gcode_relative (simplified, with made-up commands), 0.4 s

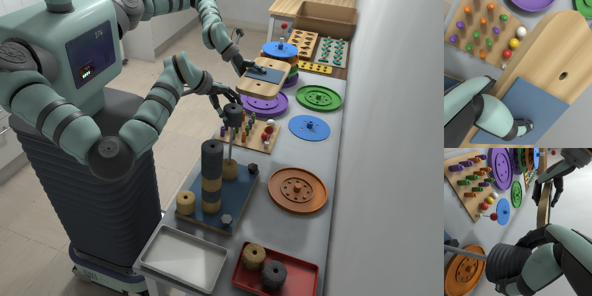R 484 48 273, 62 -17 -76, 26 97 0, 48, tips 13 9 104, 18 70 105, 3 70 105. L 525 259 295, 99 -16 0, 0 0 100, 15, tips 13 -26 104, 18 -53 105, 4 -53 105. Base. Camera 672 -655 787, -21 71 -67, 95 32 4

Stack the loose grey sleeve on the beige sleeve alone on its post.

T1 G91 G1 X-0.8 Y-0.3 Z-40.1 A0.0 B0.0 C0.0 S33.3
T2 G91 G1 X0.0 Y0.0 Z0.0 A0.0 B0.0 C0.0 S0.1
